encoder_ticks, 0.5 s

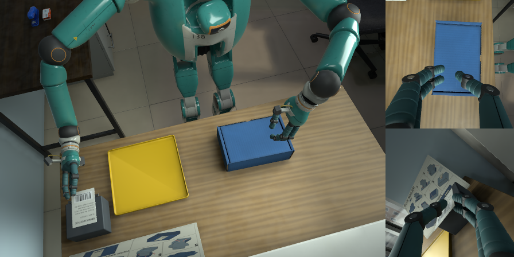R joints 59 72 -118 64 -70 -64 -27, 561 -576 862, 100 2 -1, 1 -60 -80, 9, tips 0 -13 146, 12 13 147, -12 14 147. L joints 72 45 -50 78 91 -83 41, 540 111 936, -1 -39 -92, -100 4 0, 20, tips 0 19 145, 12 -18 147, -12 -18 147. Torso joints 482. Base. Camera 924 -196 1774, -48 5 -88, 22 97 -6
2720,2866,707,2780,1253,1318,1740,9,0,-13,146,12,13,147,-12,14,147,2870,2558,1477,2940,3083,1104,2515,20,0,19,145,12,-18,147,-12,-18,147,482,0,0,2048

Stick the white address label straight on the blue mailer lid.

2720,2866,707,2780,1253,1318,1740,0,0,-6,146,12,5,147,-12,5,147,2870,2558,1477,2940,3083,1104,2515,20,0,19,145,12,-18,147,-12,-19,146,482,0,0,2048
